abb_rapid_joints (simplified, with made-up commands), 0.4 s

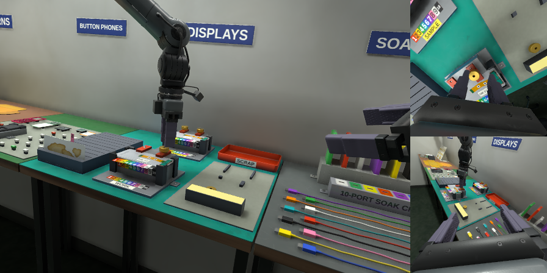R joints -66 48 -24 143 9 6 154, 173 -89 250, 69 68 -26, 72 -58 38, 94. L joints 84 56 -120 106 -57 -12 -94, 397 322 105, 0 0 -100, -79 -61 0, 42. Torso joints 592. Base. Camera -270 28 316, 93 26 -25, 29 -95 10
T_ROB_R: MoveAbsJ [-66.3,48.3,-24.5,143.4,9.1,6.4,153.9], v10, fine, tool0;
T_ROB_R: g_MoveTo 94.0;
T_ROB_L: MoveAbsJ [84.0,55.5,-119.8,106.0,-57.2,-12.4,-94.4], v10, fine, tool0;
T_ROB_L: g_MoveTo 42.1;
Set_torso [591.7];
Set_base [0.0,0.0,0.0];

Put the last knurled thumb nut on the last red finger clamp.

T_ROB_L: MoveAbsJ [81.7,55.1,-116.7,107.4,-58.9,-14.2,-75.1], v40, fine, tool0;
